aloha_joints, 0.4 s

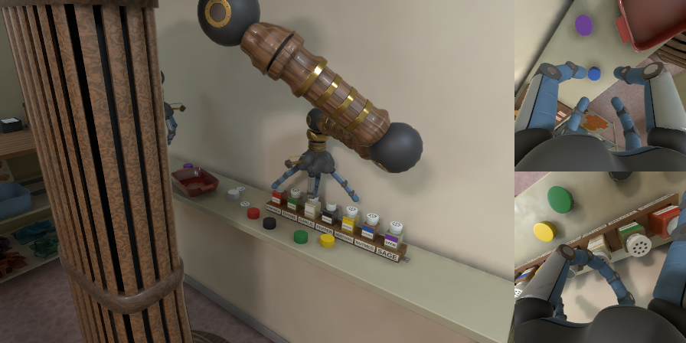R joints 67 56 -113 117 50 -88 37, 508 -226 967, 1 0 -100, 94 34 1, 0, tips 0 -6 160, 146 0 157, 0 8 161, -146 0 158. L joints -75 -55 81 115 54 -97 100, 440 560 1035, 1 0 -100, 0 -100 0, 75, tips 0 47 179, 47 0 179, 0 -47 179, -47 0 179. Torso joints 576. Base. Camera -485 -783 1531, 71 59 -39, 64 -77 1
[-1.305, -0.955, 1.414, 2.009, 0.950, -1.693, 1.750, 0.38, 0.000, 0.047, 0.179, 0.047, 0.000, 0.179, 0.000, -0.047, 0.179, -0.047, 0.000, 0.179, 1.172, 0.974, -1.966, 2.040, 0.865, -1.530, 0.654, 0.00, 0.000, -0.006, 0.160, 0.146, 0.000, 0.157, 0.000, 0.008, 0.161, -0.146, 0.000, 0.158, 0.576, 0.000, 0.000, 0.000]

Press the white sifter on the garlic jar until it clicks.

[-1.313, -0.955, 1.418, 2.007, 0.951, -1.697, 1.754, 0.38, 0.000, 0.047, 0.179, 0.047, 0.000, 0.179, 0.000, -0.047, 0.179, -0.047, 0.000, 0.179, 1.170, 0.960, -1.985, 2.003, 0.850, -1.506, 0.640, 0.00, 0.000, 0.012, 0.145, 0.133, 0.000, 0.167, 0.000, -0.021, 0.133, -0.134, 0.000, 0.167, 0.574, 0.000, 0.000, 0.000]
